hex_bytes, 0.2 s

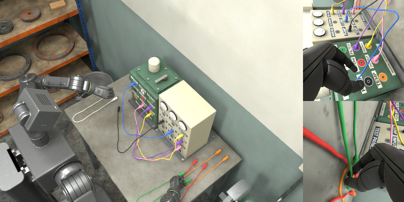R 146 1457 539, 73 60 33, -41 0 91, 0, tips 12 30 105, 13 46 106, 5 37 57, -9 35 50, -18 34 46. L -232 1242 948, 41 69 59, -82 0 58, 9, tips 12 -24 104, 13 -55 105, 5 -36 62, -8 -34 56, -18 -33 50. Base. Camera 1464, -1 81 59, 100 1 0

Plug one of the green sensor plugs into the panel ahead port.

800800800800800800DFC7FC7D38017F88487FD8007F78208007FD8107F47FD803800800800800800800E21800800800800800800800800800800800800800800800800800800
